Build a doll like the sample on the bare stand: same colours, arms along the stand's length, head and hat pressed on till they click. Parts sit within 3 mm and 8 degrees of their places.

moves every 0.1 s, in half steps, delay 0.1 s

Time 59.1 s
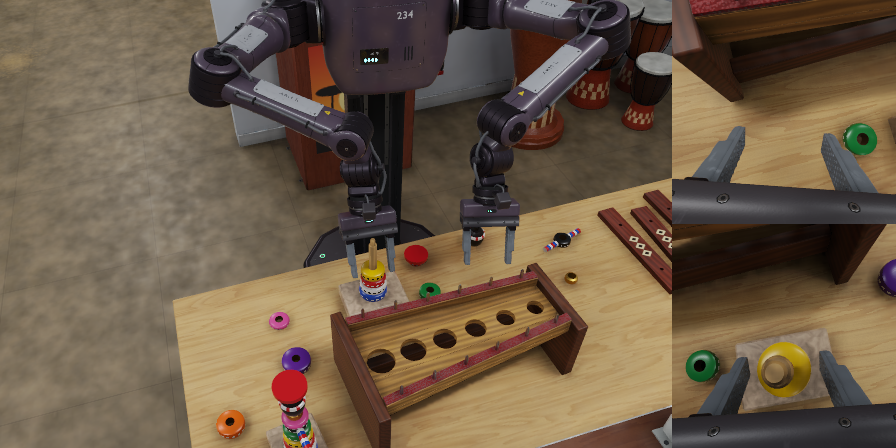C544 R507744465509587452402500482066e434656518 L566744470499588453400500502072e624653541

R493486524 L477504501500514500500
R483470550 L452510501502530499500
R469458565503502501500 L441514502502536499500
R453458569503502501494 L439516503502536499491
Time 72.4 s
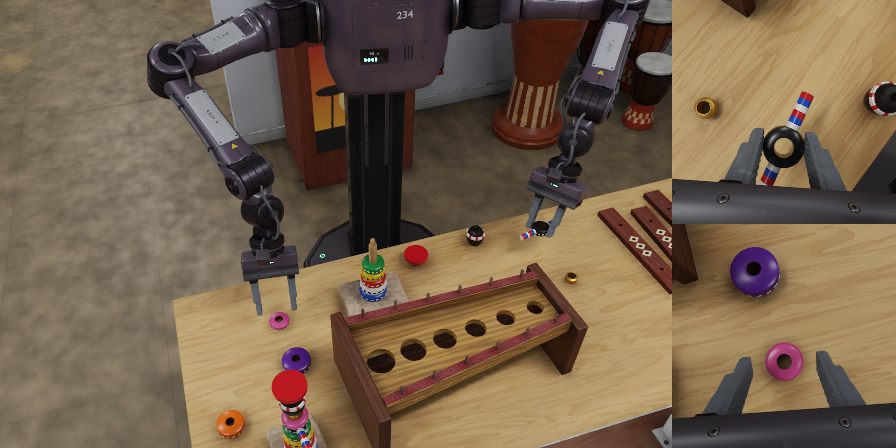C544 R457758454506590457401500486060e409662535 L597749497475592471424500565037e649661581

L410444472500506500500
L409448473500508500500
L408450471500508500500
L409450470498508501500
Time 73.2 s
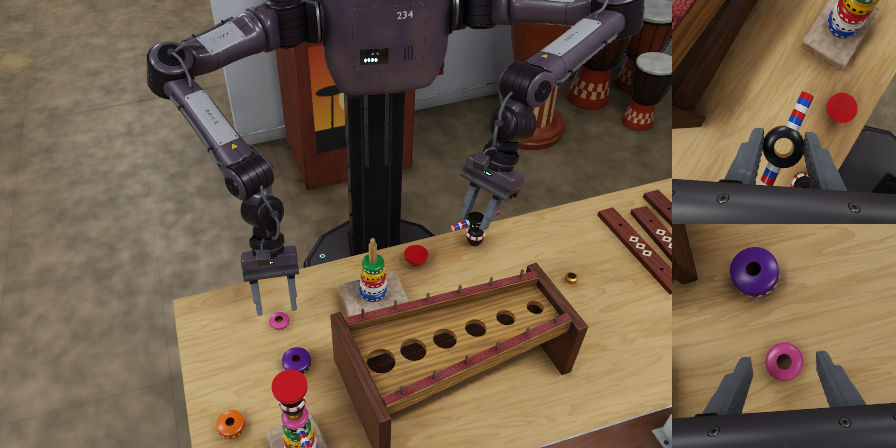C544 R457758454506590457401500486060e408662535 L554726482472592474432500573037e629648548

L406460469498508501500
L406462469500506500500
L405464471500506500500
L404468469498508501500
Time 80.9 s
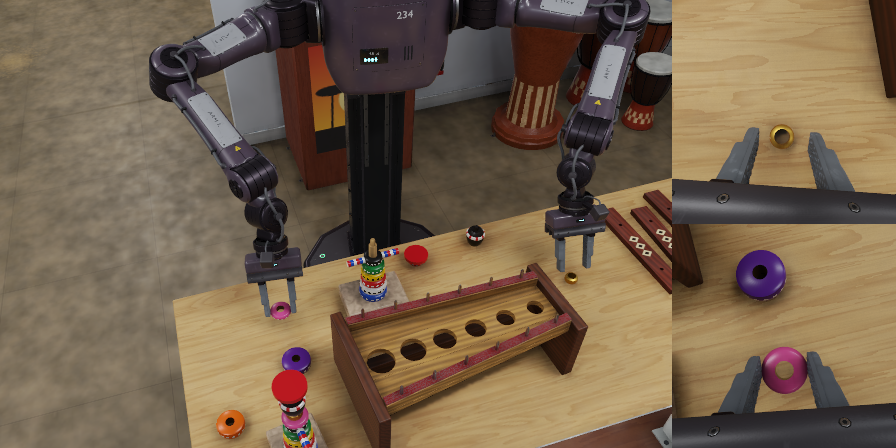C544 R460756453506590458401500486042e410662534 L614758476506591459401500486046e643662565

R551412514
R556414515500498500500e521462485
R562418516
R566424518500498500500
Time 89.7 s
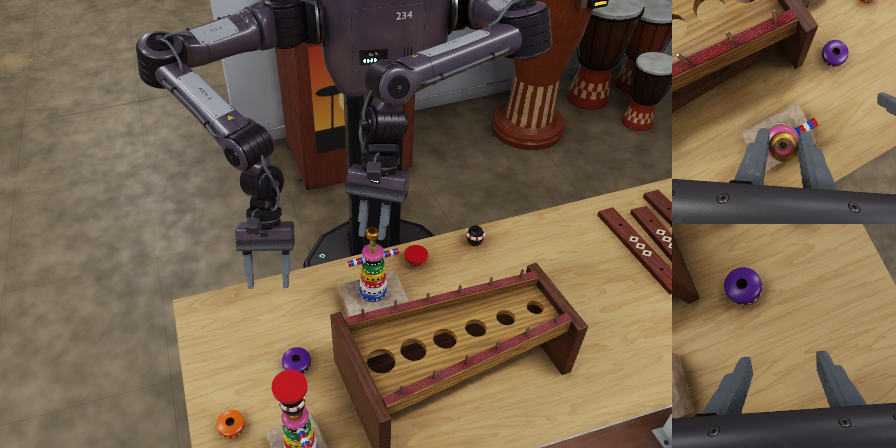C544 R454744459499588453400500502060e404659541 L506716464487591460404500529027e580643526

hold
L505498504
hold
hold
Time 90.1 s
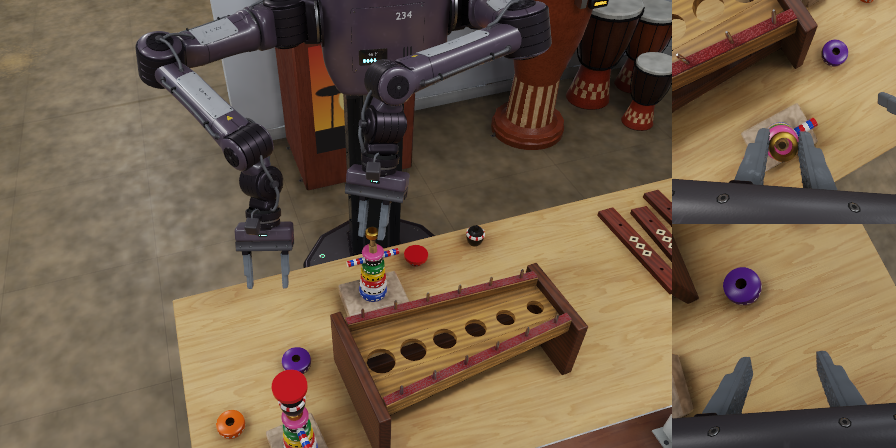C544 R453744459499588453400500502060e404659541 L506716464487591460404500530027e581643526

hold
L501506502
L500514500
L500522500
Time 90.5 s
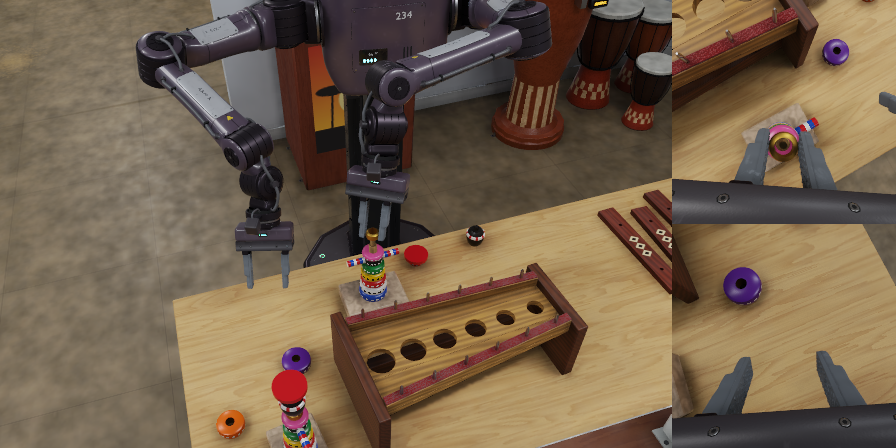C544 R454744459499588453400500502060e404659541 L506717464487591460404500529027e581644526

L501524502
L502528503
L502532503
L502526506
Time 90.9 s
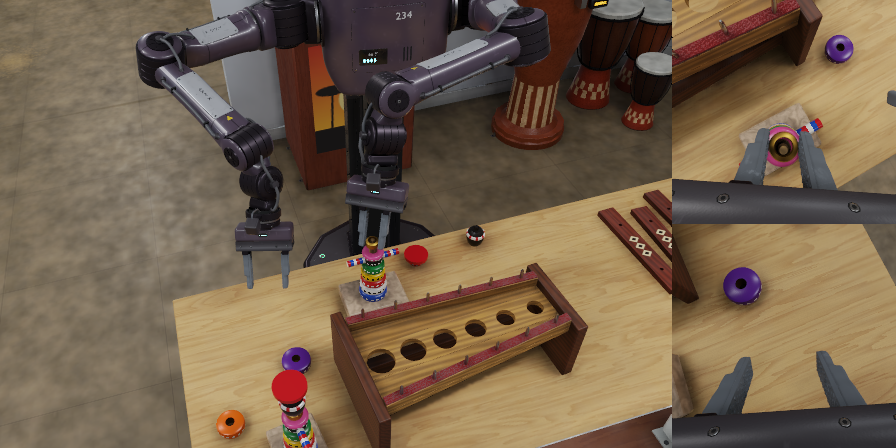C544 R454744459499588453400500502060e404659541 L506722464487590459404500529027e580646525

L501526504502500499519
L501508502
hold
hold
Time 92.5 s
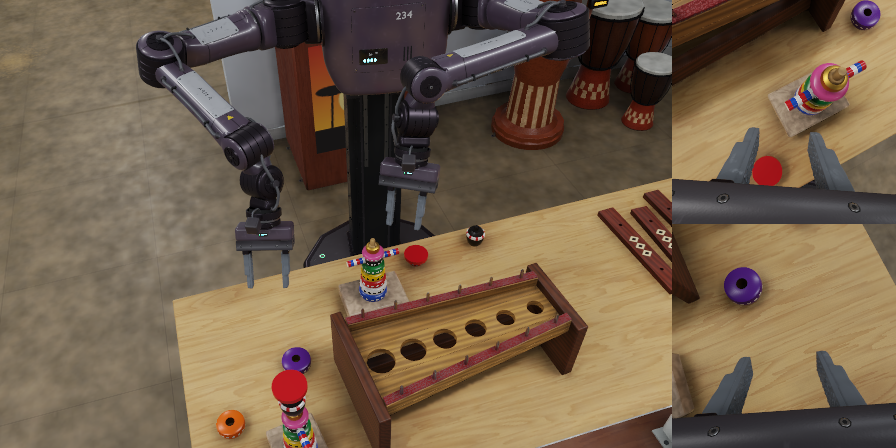C544 R454744459499588453400500502060e404659541 L525725480488591461404500528046e600646529

L585534561503498498500
L586538558
L586542555503498501500
L583544555
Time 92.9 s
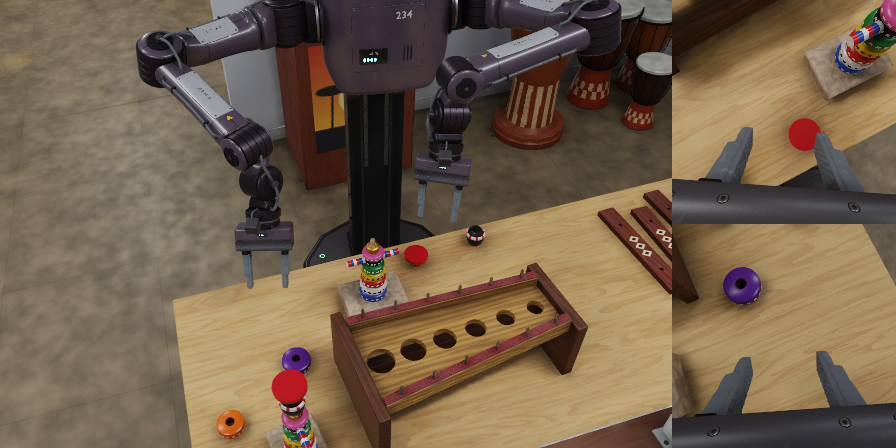C544 R454744459499588453400500502060e404659541 L546734494489592462404500527058e622651540

L582548553502498499500
L577550549502498499500e561526560
L572554545502498499500e549522558
Re504494495 L553548532502498499500e536524548
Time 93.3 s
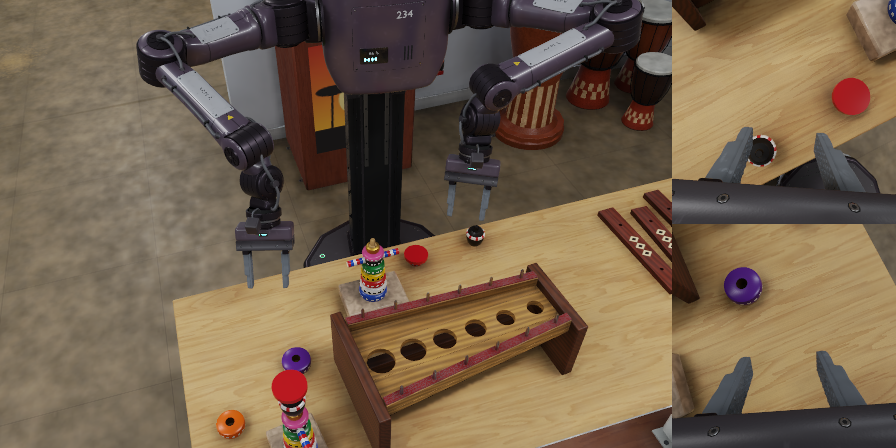C544 R454744459499588453400500502060e404659541 L561744504490592463403500525058e633656551

L534538518e521522527
L517520508
L505506504
hold
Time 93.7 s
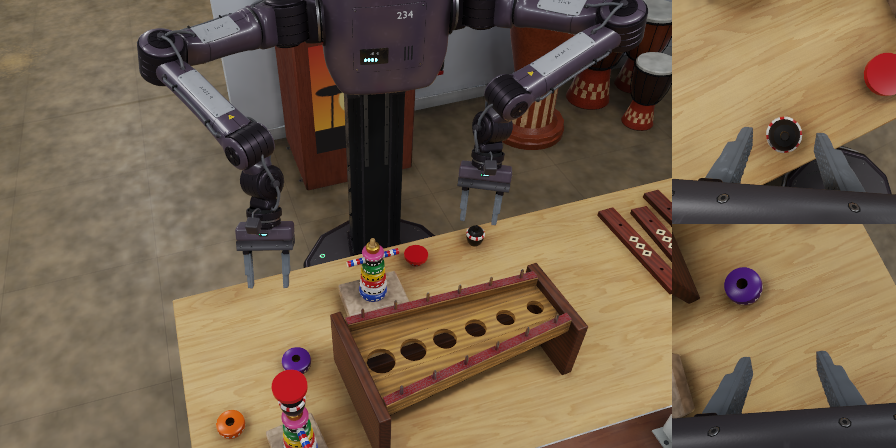C544 R454744459499588453400500502060e404658541 L568751507491593464403500525058e639660558

hold
hold
hold
L499520498
L498540494
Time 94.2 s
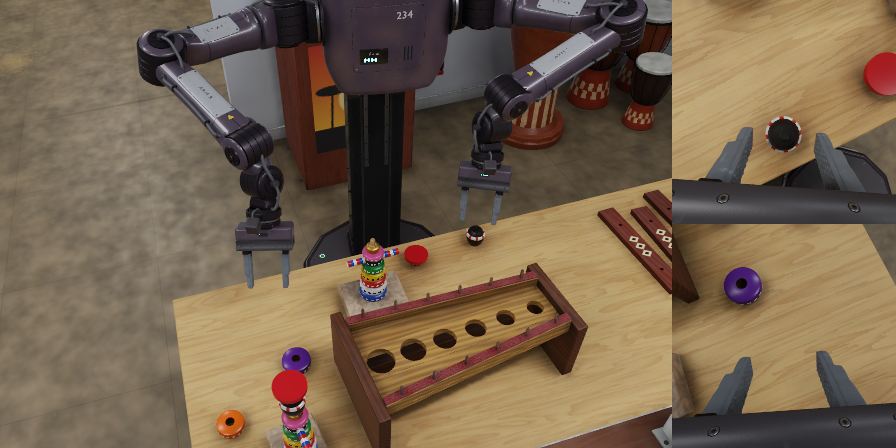C544 R454744459499588453400500502060e404658541 L568751507491593464403500525058e639660558

L498548494
L499546496
L497536499
L498522501
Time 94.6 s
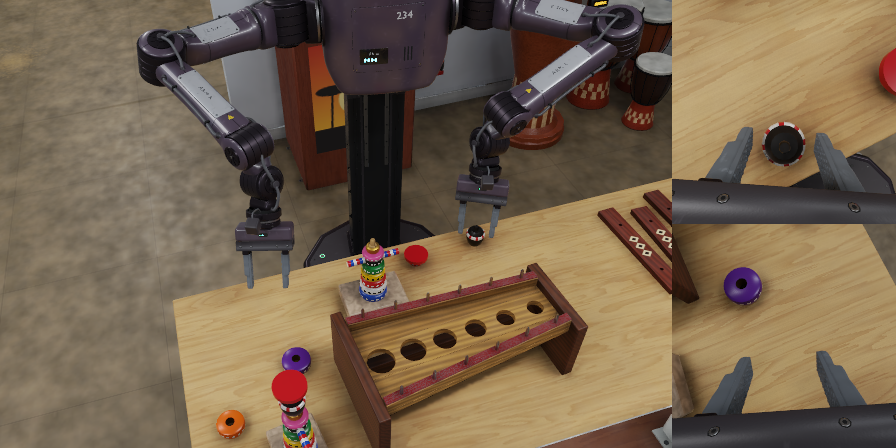C544 R454744459499588453400500502060e404658541 L567762505491593464403500525058e637665555

L501510502
hold
hold
L501498502500500500470
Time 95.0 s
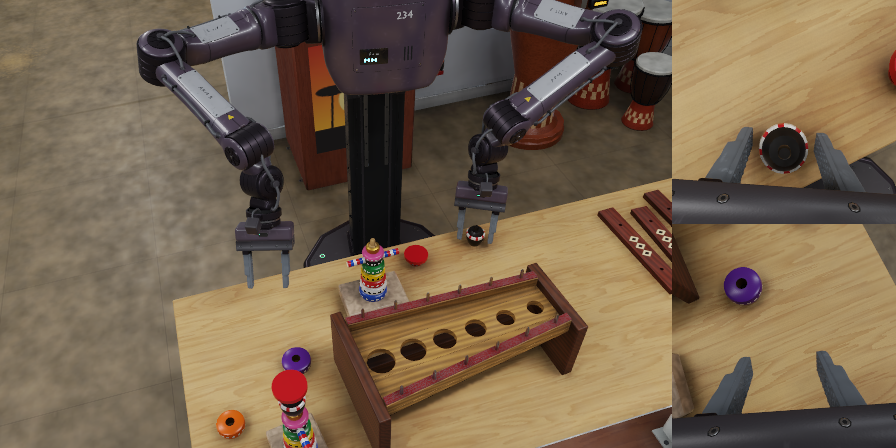C544 R454744459499588453400500502060e404658541 L567764505491593464403500525058e637666555

hold
hold
L499498503
hold
hold
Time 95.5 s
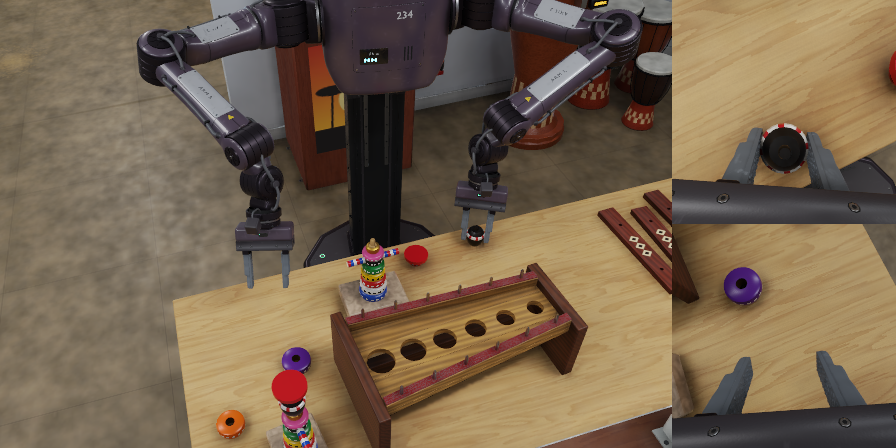C544 R454744459499588453400500502060e404658541 L567764505491593464403500525040e637666555

hold
hold
L489472495
L478446486
L463428477
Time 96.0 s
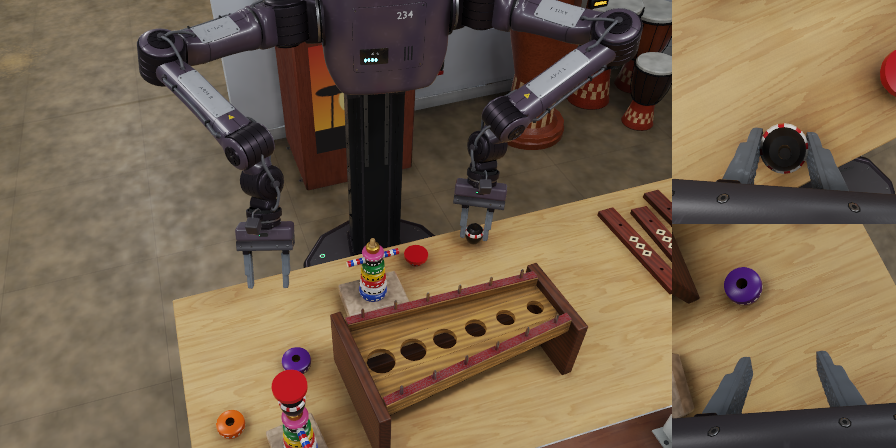C544 R454744459499588453400500502060e404658541 L565760504491593464403500525039e637665554

L451420468500502500500e461460454
L444418463e452452451
L440422461500502500500
L439426460
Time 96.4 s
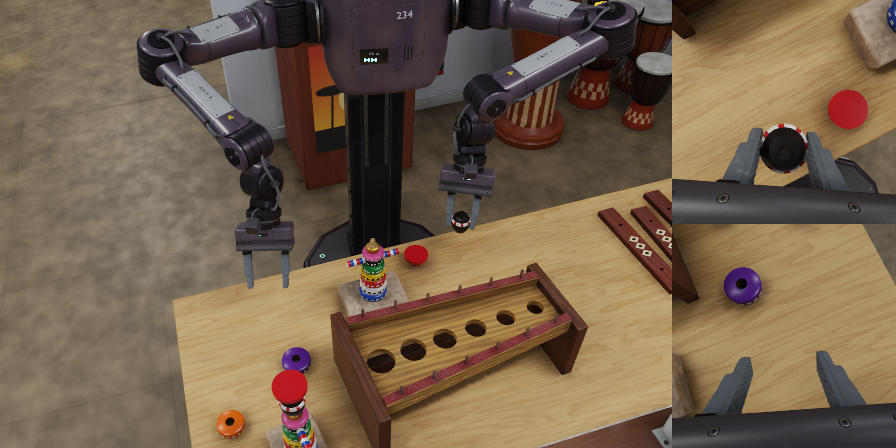C544 R454744459499588453400500502060e404658541 L554743497490593464403500526039e629657546

L436426459
L435430457500502500500
L432436457
L430438454498502501500
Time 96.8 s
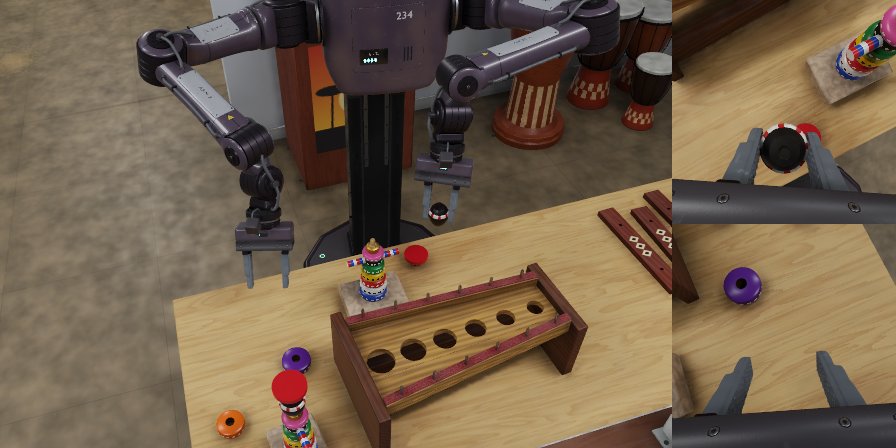C544 R454744459499588453400500502060e404658541 L540727487490593464404500527039e616649537

L428442452498502501500
L425448450498502501500
L423456451e409464480
L422468449498502501500e401462486
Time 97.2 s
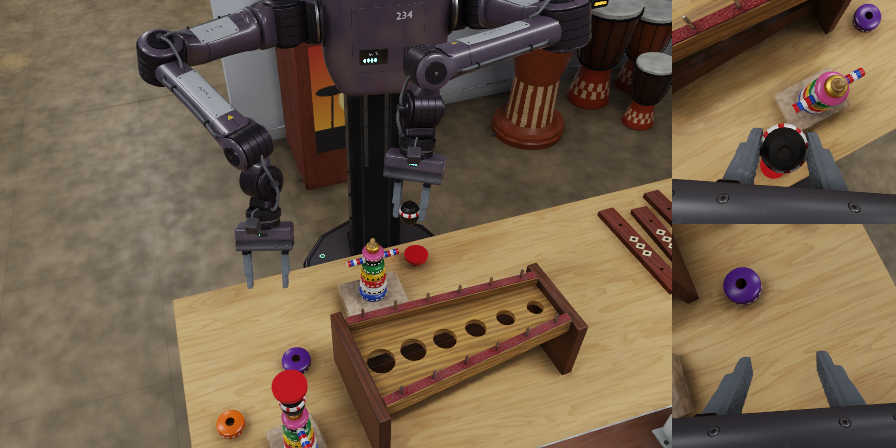C544 R454744459499588453400500502060e404658541 L523716476489593465404500528039e600643530

L426480449e404482488
L441496460
L460506474
L482508488
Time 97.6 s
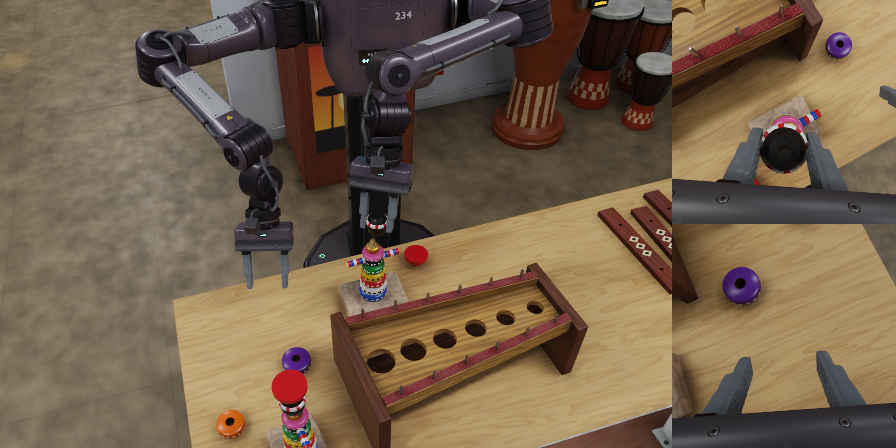C544 R453744459499588453400500502060e404658541 L508713465489593464404500529039e580638527

hold
hold
hold
L502504503
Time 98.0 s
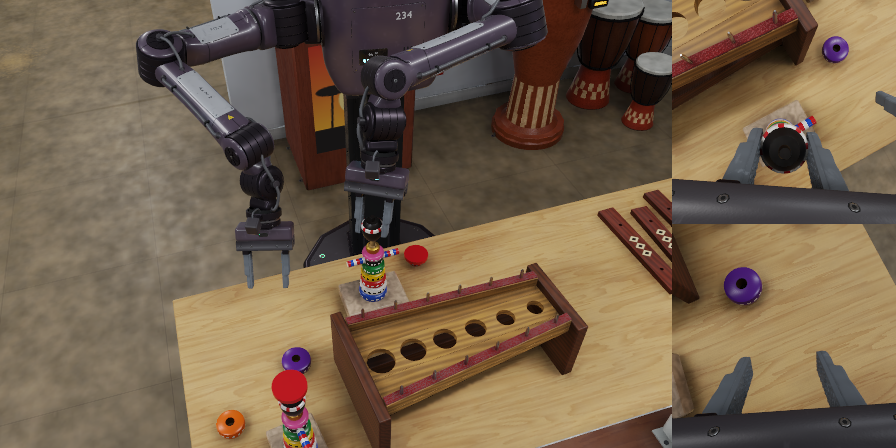C544 R454744459499588453400500502060e404658541 L506714464489593464404500529039e578639527

L504512502
L504514502
L504514502
L502514503500502500500
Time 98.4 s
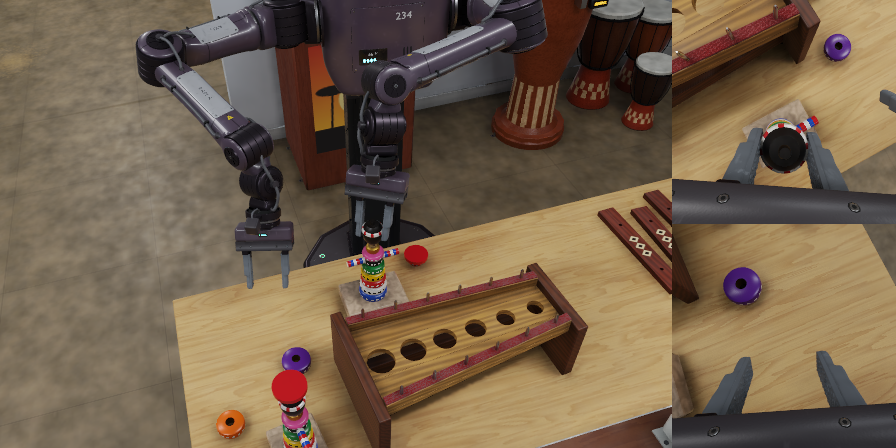C544 R454744459499588453400500502060e404658541 L506716464489593464404500529039e578640527

L502514503
L502516503
L502518503
L502520503
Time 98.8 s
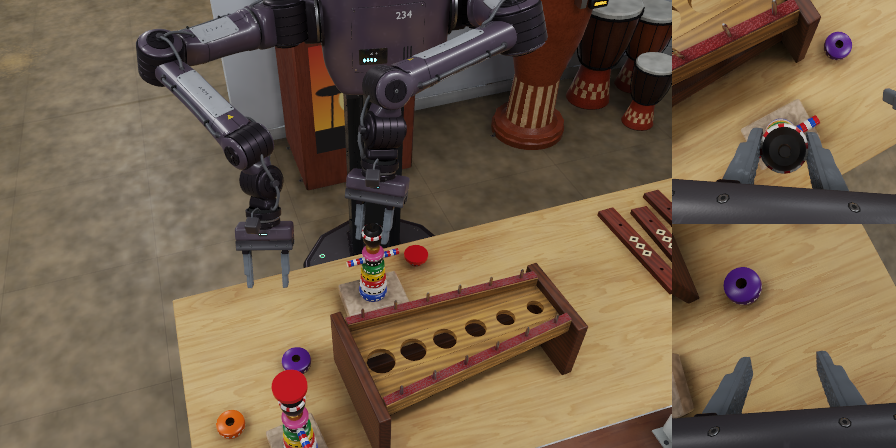C544 R454744459499588453400500502060e404658541 L506719464488592464404500530039e578642526

L501520502
hold
hold
L502510503
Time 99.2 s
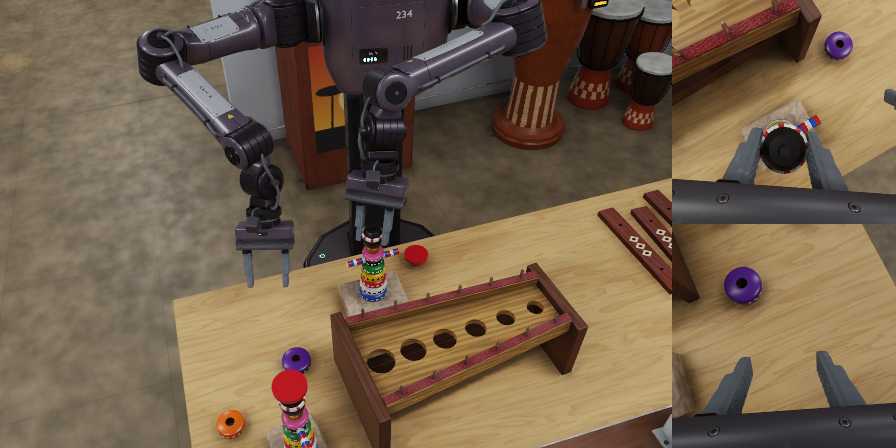C544 R454744459499588453400500502060e404658541 L506719464488592463404500530039e578642526

L502506503
L502500503
L501498502
L501496502
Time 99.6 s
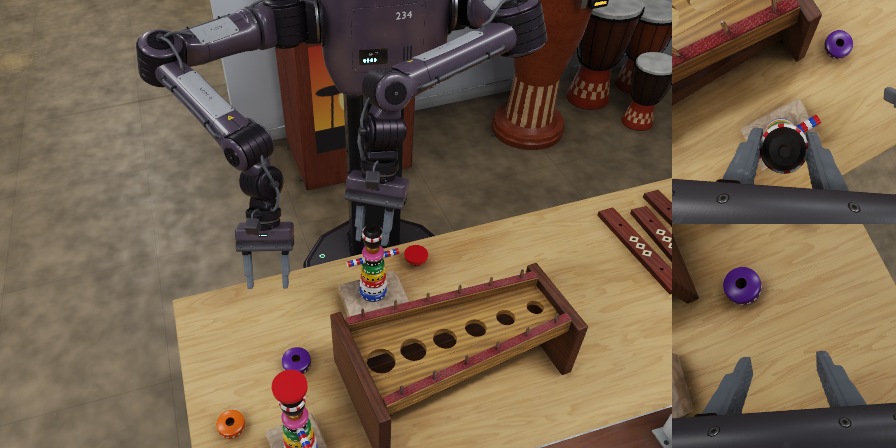C544 R454744459499588453400500502060e404658541 L506719464489593464405500530039e578642526

hold
hold
L501496502500500500519
hold
hold
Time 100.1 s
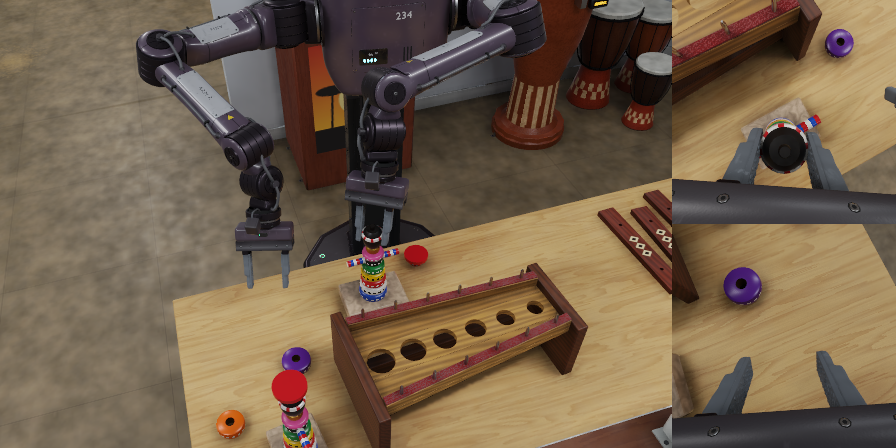C544 R454744459499588453400500502060e404658541 L506719464489593465405500530040e577642526

L502498503
hold
hold
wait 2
L510486525
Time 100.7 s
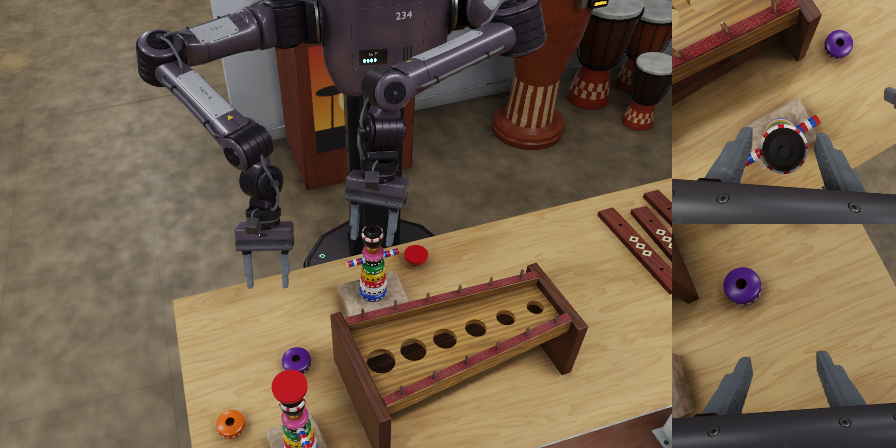C544 R454744459499588453400500502060e404658541 L506719464489593465405500530058e577642526

L518472551498502501500
L530472569
L539488575500504500512
L543530556500504500500
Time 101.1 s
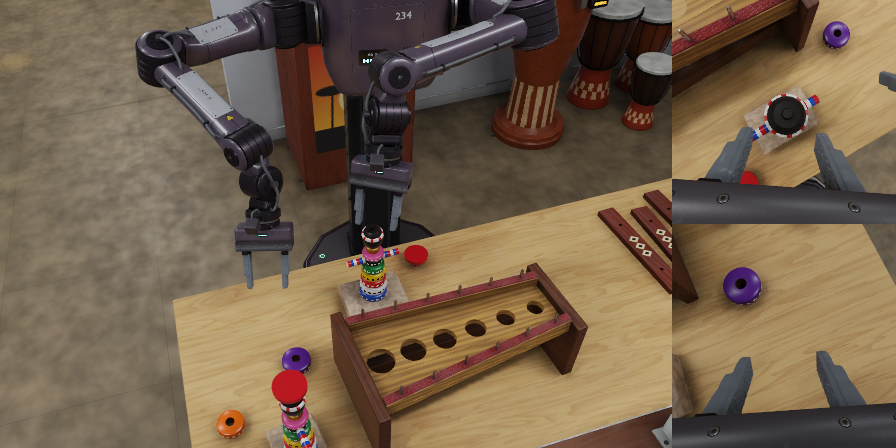C544 R453744459499588453400500502060e404658541 L510715473488592464405500531058e585639528

L543570531500504500500
L542590522500504500500e539542497
L541590525498504501500e536540500
L543586534498504501500e538540503
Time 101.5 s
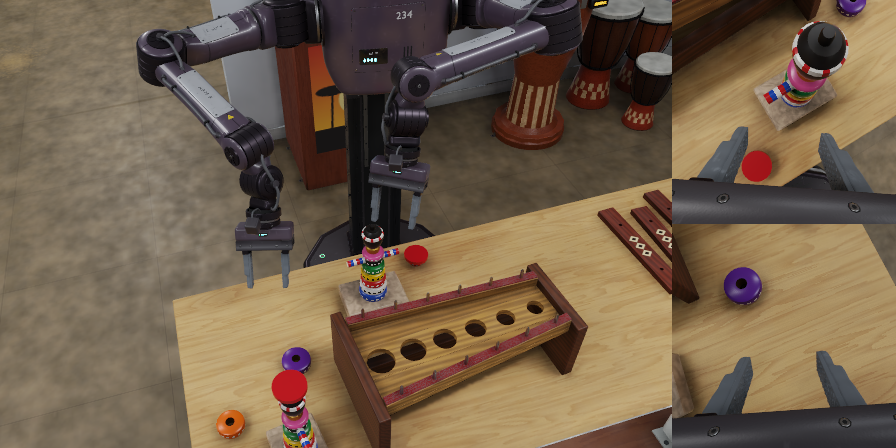C544 R454744459499588453400500502060e404658541 L519727482487592464406500534070e596644528

L543582538498504501500
L543578541498504501500
L539572539
L530558530500502500500
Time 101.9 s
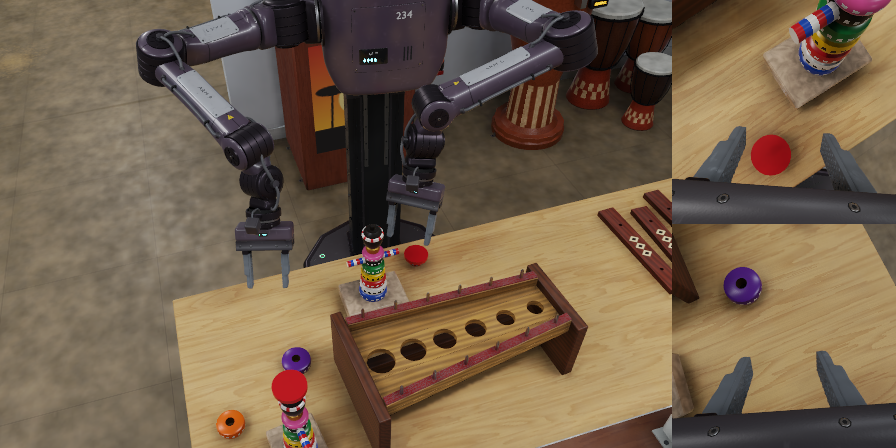C544 R454744459499588453400500502060e404658541 L528746489485592463407500536070e605653530

L519544521
L510522510
hold
hold
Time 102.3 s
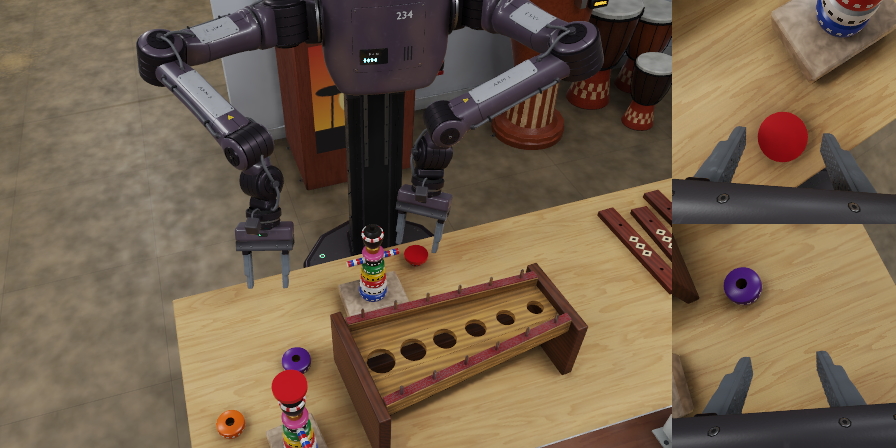C544 R454744459499588453400500502060e404658541 L532756494485592463407500537070e609659531

L499522496
L499542491
L498540494
L499526498
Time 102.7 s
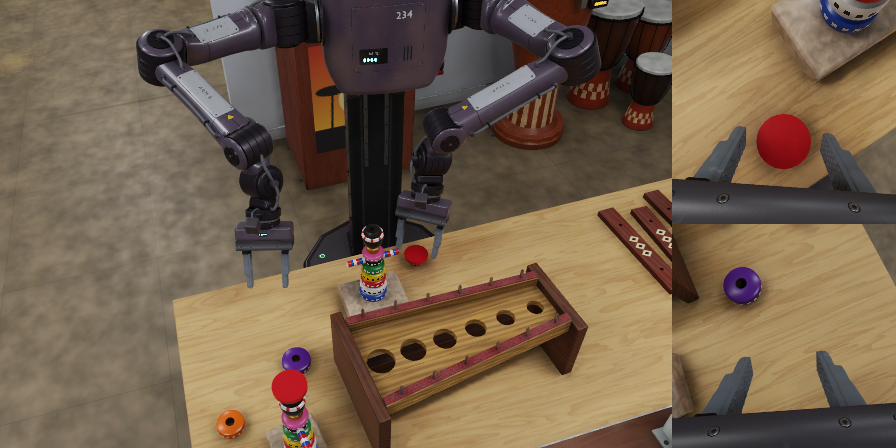C544 R454744459499588453400500502060e404658541 L532761493485592463407500537070e608662530

L500512500
hold
hold
L502500503500500500470
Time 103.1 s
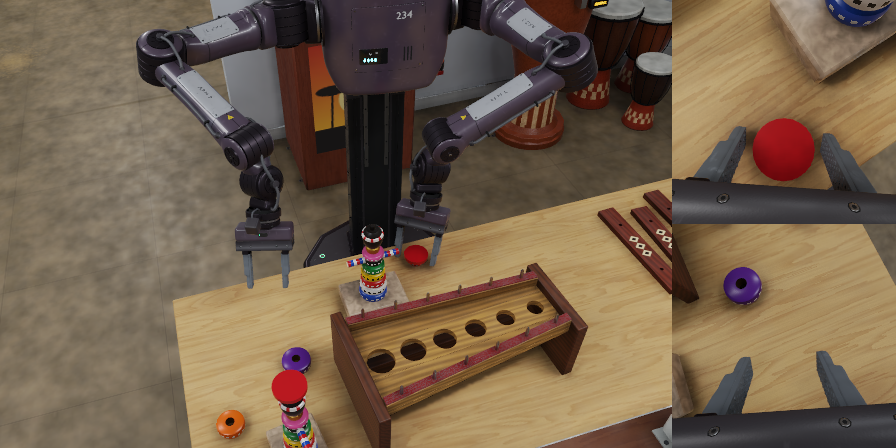C544 R454744459499588453400500502060e404658541 L531765492485592463407500537070e607664529

hold
hold
hold
hold
hold
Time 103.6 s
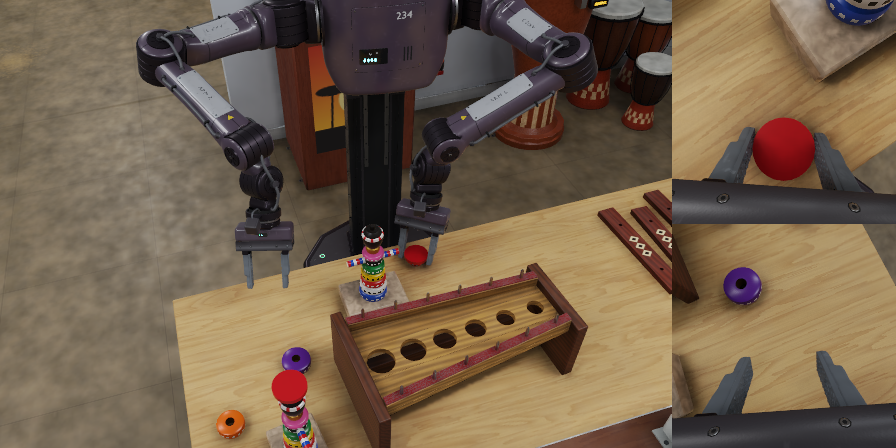C544 R454744459499588453400500502060e404658541 L532765492485592463407500537053e607664530

hold
hold
L500468500e499480498
L499438498498502501500e504462502
L496414498e503450505
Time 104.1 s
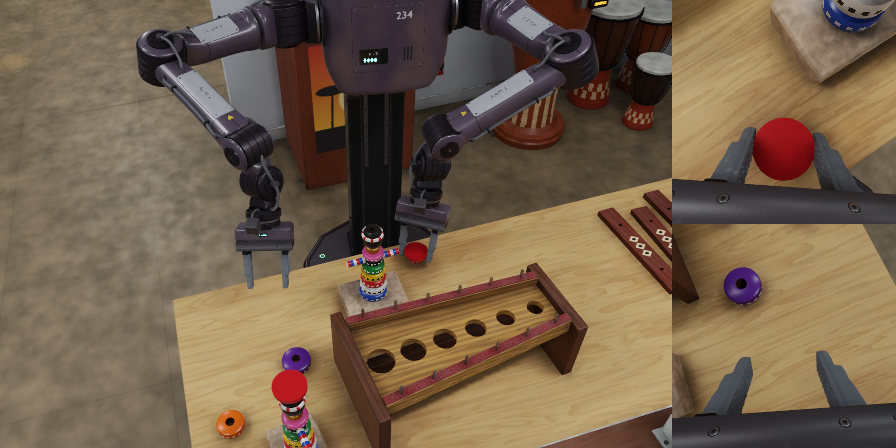C544 R454744459499588453400500502060e404658541 L531760492485592463407500537052e607662530

L493402493500504500500
L488396486
L484398484500504500500
L479400480500504500500
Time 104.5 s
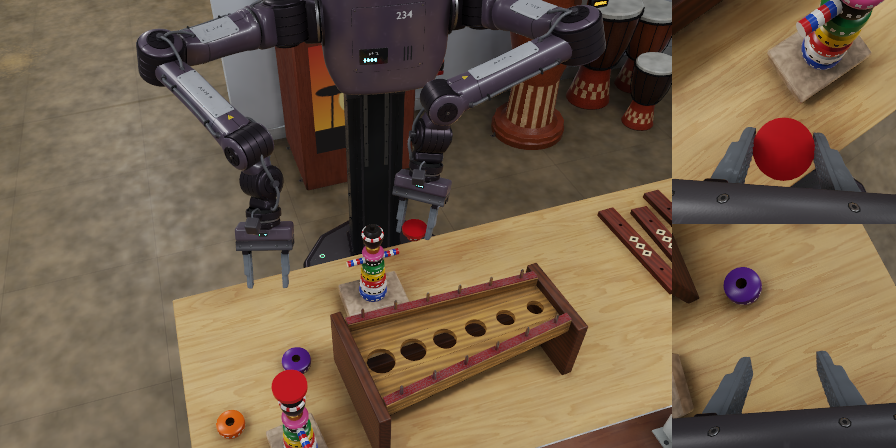C544 R454744459499588453400500502060e404658541 L529739489484592463408500540052e608651531

L478402474500504500500
L471406469
L467410462500504500500
L461416457e449458496
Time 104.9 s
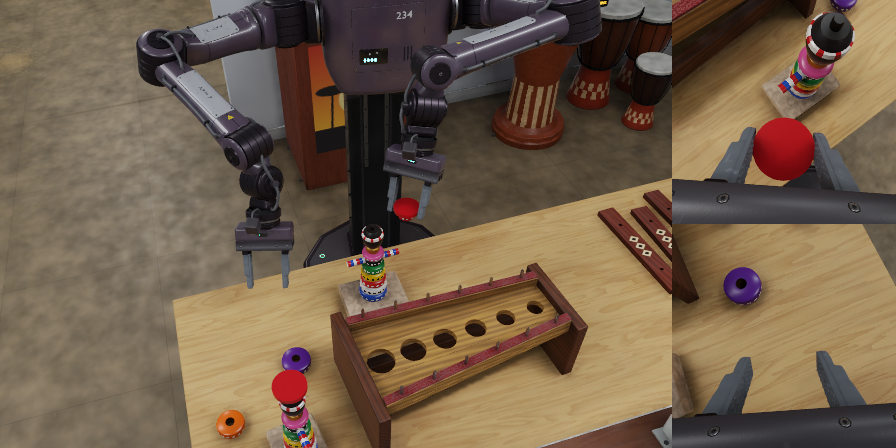C544 R454744459499588453400500502060e404658541 L523718483483592464409500542052e604641532

L453426449500504500500
L446446442
L444468439498502501500
L455492448497502499500
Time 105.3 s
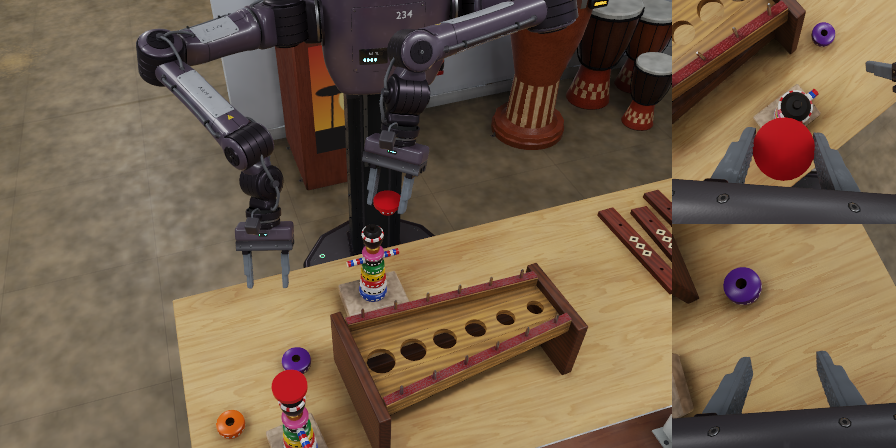C544 R454744459499588453400500502060e404658541 L512704471482592465410500545052e591633531

L471508464
L487508485
hold
hold
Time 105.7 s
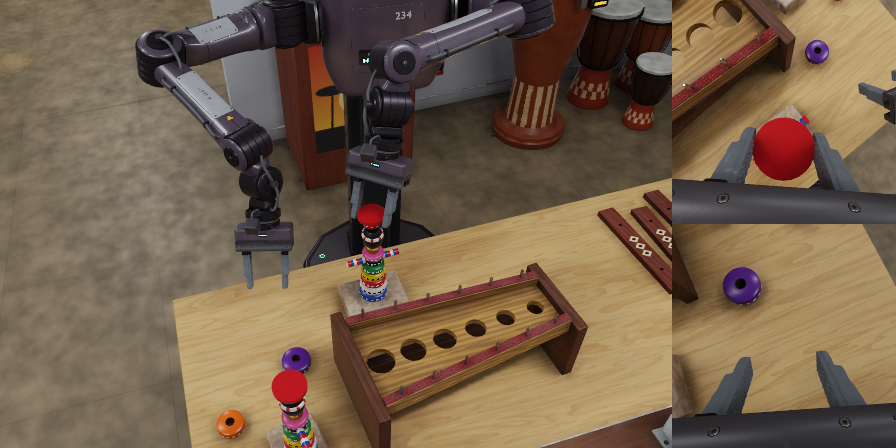C544 R453744459499588453400500502060e404658541 L506705464482592464411501545052e581634529

hold
L501504502
L501510502
L502516503
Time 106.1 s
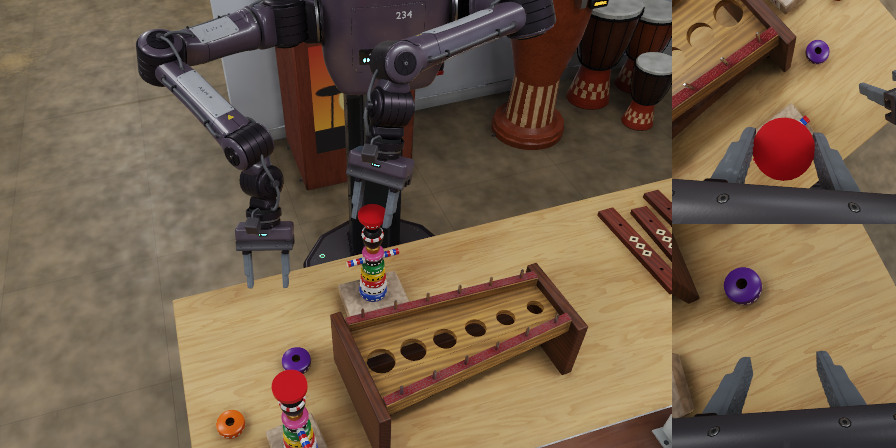C544 R454744459499588453400500502060e404658541 L506706464482592464411500545052e581635529

L502518503
L504518502
L504516502
L504514502
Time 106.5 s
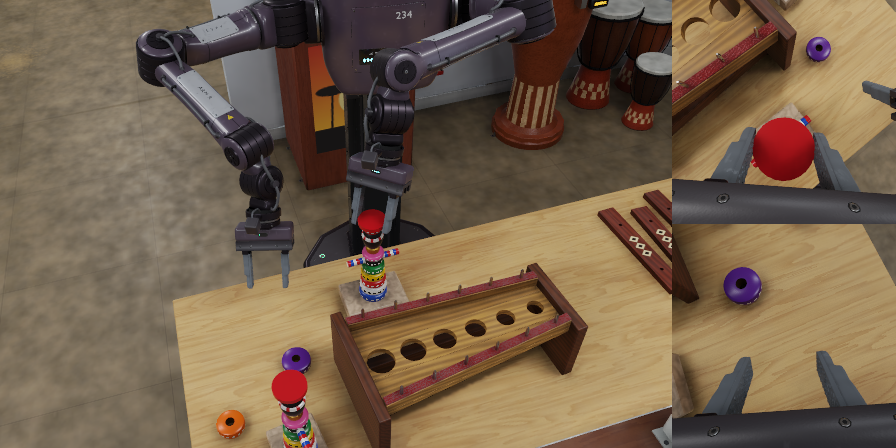C544 R454744459499588453400500502060e404658541 L506709464482592464411500545052e581637528

L504516502
L504518502
L504516502
L504512502
L505506504
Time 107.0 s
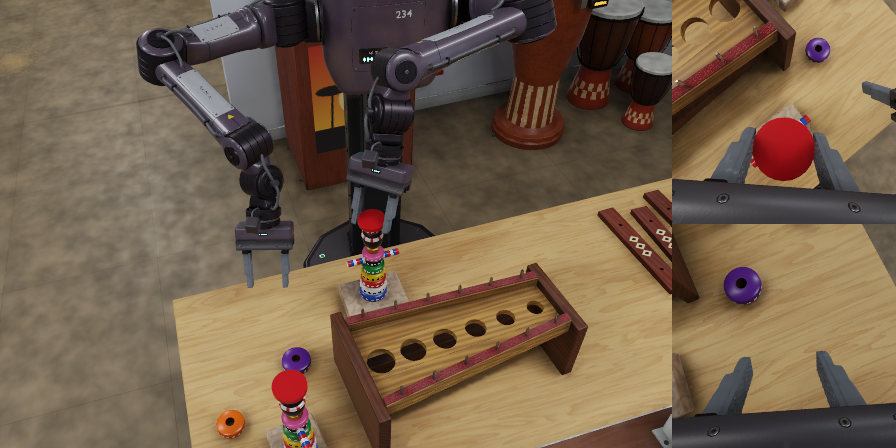C544 R454744459499588453400500502060e404658541 L506709464482591463411500545052e582637528

L505502504
L505498504
hold
hold
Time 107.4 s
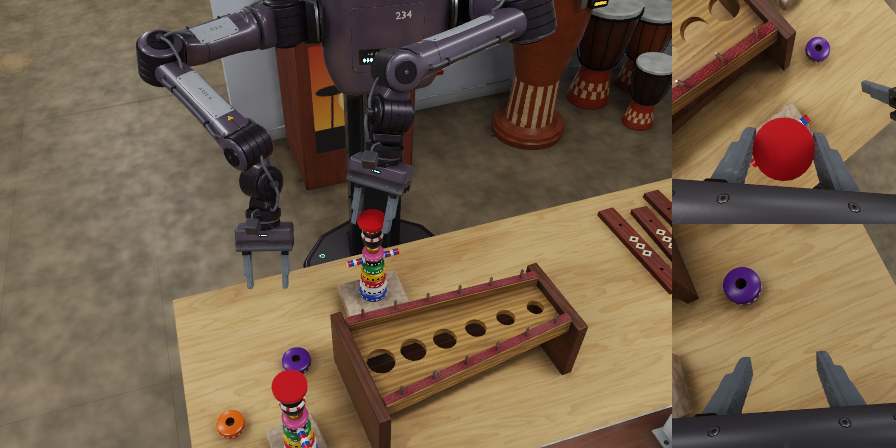C544 R453744459499588453400500502060e404658541 L506709464482591464411500545052e582637528

L505498504500500500518
hold
hold
hold
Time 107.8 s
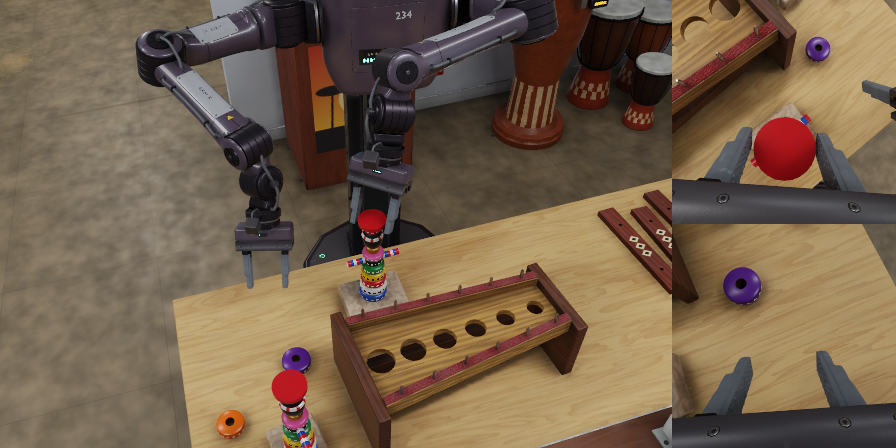C544 R454744459499588453400500502060e404658541 L506709464481591464411500545066e582637528

L499498503
hold
hold
hold
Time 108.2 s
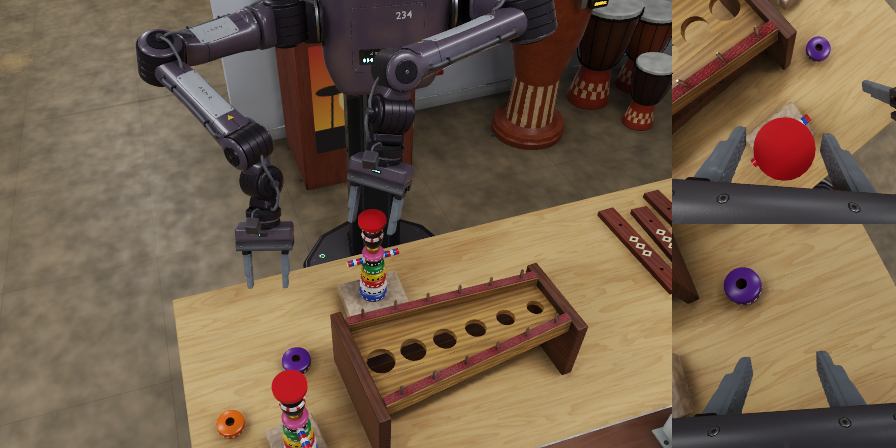C544 R454744459499588453400500502060e404658541 L506709464482592464411500545070e582637528

hold
L514496527
L526492552
L539484571500500500500
L543476580
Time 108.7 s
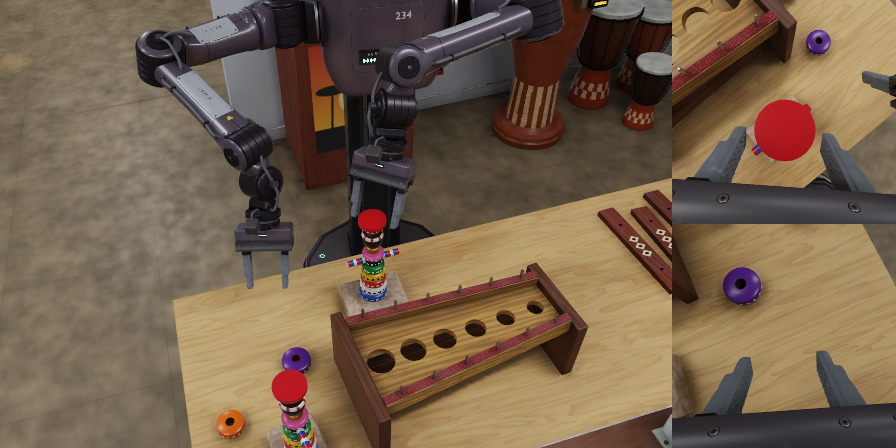C544 R453744459499588453400500502060e404658541 L508709469482592464411500545070e587636529

L543470580
L538466573e546468532
L528466556e530458533
L520474540e519470524
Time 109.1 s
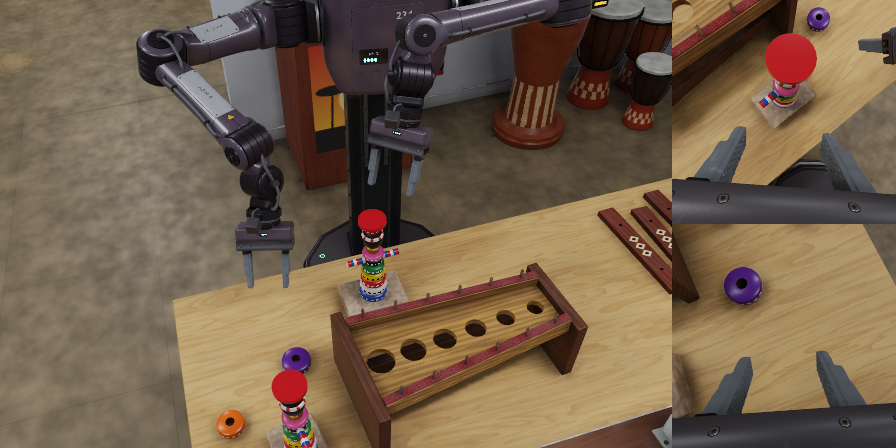C544 R454744459499588453400500502060e404658541 L517703486482591464411500545070e599631535

L510486522
hold
L501498502
hold
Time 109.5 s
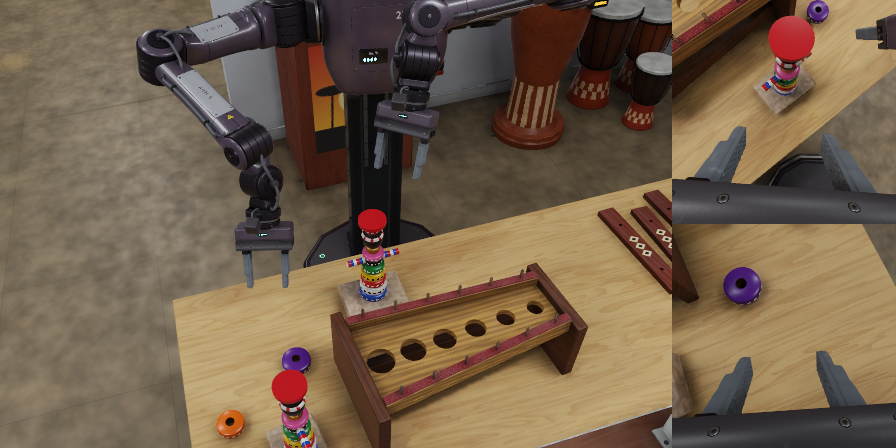C544 R454744459499588453400500502060e404658541 L520699491482592464411500545070e602627538

hold
hold
hold
hold
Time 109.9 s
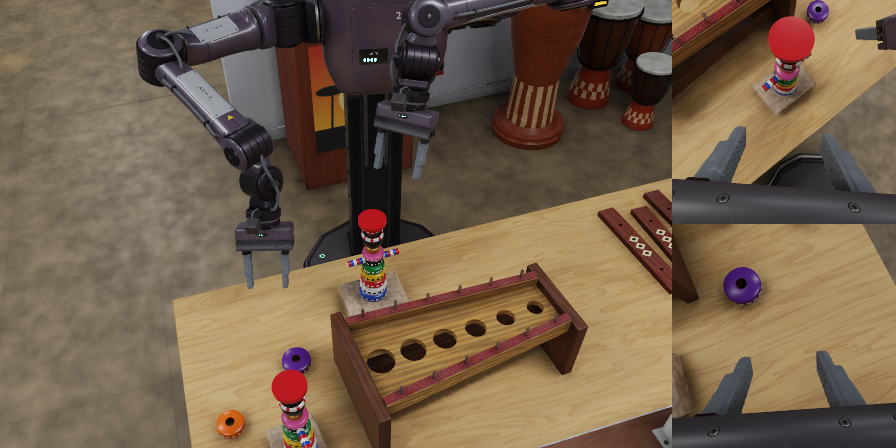C544 R454744459499588453400500502060e404658541 L520699491482592464411500545070e602627538

hold
hold
hold
hold
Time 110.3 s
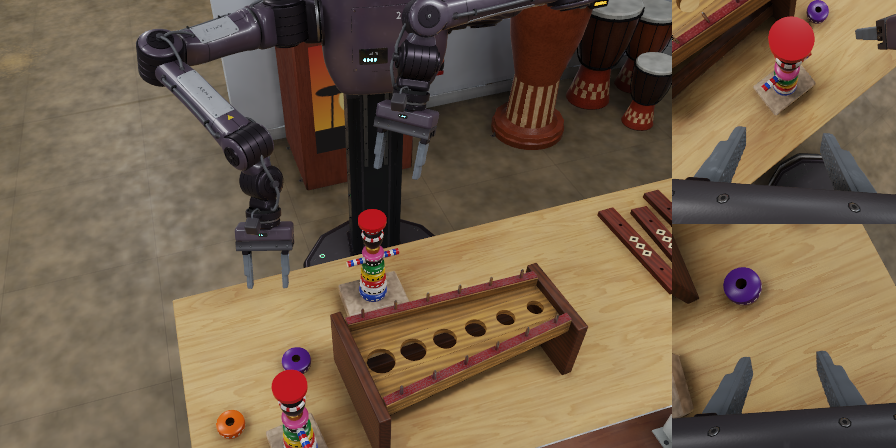C544 R454744459499588453400500502060e404658541 L520699491482592464411500545070e602627538

hold
hold
hold
hold
